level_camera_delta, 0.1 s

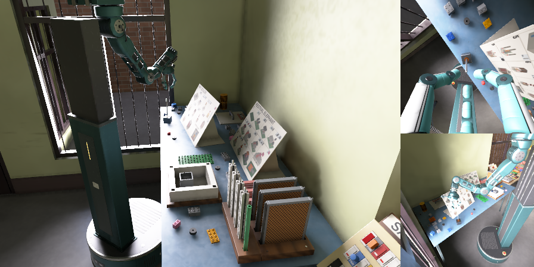R -225 545 1825, 0 100 0, 59 0 -81, 31, tips 0 -24 153, 21 12 152, -21 12 152. Base. Camera 1565, 0 44 90, 100 1 0

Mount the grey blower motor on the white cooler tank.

R489531483499487501501t500500499i500501500m500501500 B500500500
